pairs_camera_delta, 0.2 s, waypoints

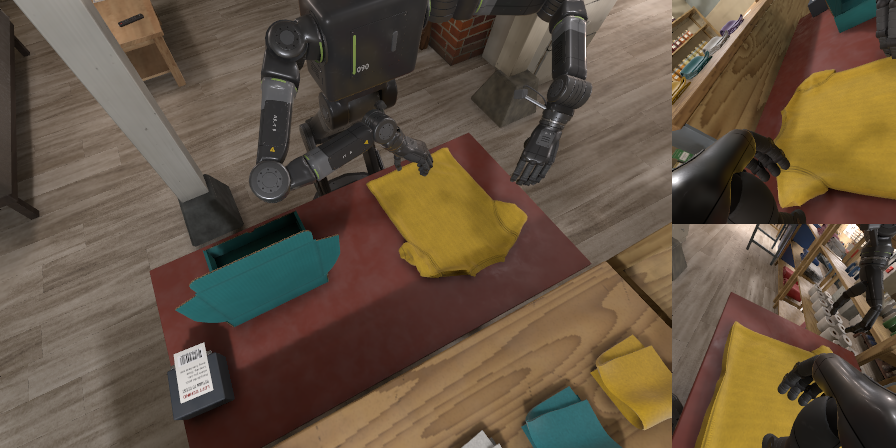R 224 -175 1026, 7 48 88, 99 -10 -3, 47, tips 15 16 124, 21 78 126, 4 78 125, -13 78 122, -28 81 109. L 515 -150 957, 3 50 86, 46 -77 44, 47, tips 15 -16 125, 21 -78 125, 4 -78 125, -12 -78 121, -28 -81 109. Base. Camera 932, -5 -48 -88

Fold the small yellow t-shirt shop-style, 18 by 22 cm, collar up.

R: position x=+72 y=-47 z=+18 rotation rx=-0.7 ry=-4.3 rz=-6.2 grip=+1 thumb thumb_x=+0 thumb_y=+0 thumb_z=+0 index index_x=+0 index_y=+0 index_z=-1 middle middle_x=+0 middle_y=+1 middle_z=+0 ring ring_x=+0 ring_y=+0 ring_z=+0 little little_x=+1 little_y=+0 little_z=+0 | L: position x=+43 y=+20 z=-20 rotation rx=+0.5 ry=+3.0 rz=+4.6 grip=+1 thumb thumb_x=+0 thumb_y=+1 thumb_z=-1 index index_x=+0 index_y=+1 index_z=+0 middle middle_x=+0 middle_y=+0 middle_z=+0 little little_x=+0 little_y=+0 little_z=+0 | base forward=+0 left=+0 turn_left=+0.0
